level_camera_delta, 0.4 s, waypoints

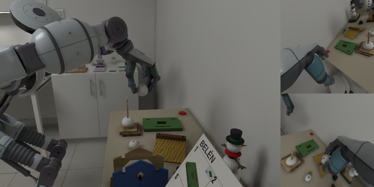R 5 256 798, 2 100 -2, 91 -1 41, 41, tips 21 27 153, 34 87 155, 9 89 154. L -27 301 1207, 0 100 0, -92 0 40, 85, tips 21 -5 153, 34 -111 155, 9 -111 154. Base. Camera 522, 0 33 94, 100 1 0

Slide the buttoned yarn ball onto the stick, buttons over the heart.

R470510550500464501498t500501500i500498500m500499500 L500500501501500499501t500500500i500500500m500500500 B500500500
